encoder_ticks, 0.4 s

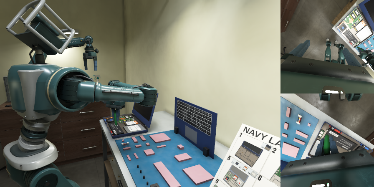R joints 79 40 -85 120 -99 92 -113, 371 -121 121, 1 1 -100, -23 97 0, 17. L joints 141 37 -124 81 -52 98 -146, 472 250 407, 0 0 -100, 0 -100 0, 110. Torso joints 409. Base. Camera -288 -838 490, 76 61 -21, 62 -78 -1
2949,2504,1080,3418,924,3094,757,17,3657,2470,641,2966,1455,3168,391,110,409,0,0,2048

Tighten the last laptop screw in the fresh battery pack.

2960,2506,1061,3419,926,3081,255,0,3657,2470,641,2966,1455,3168,391,110,409,0,0,2048
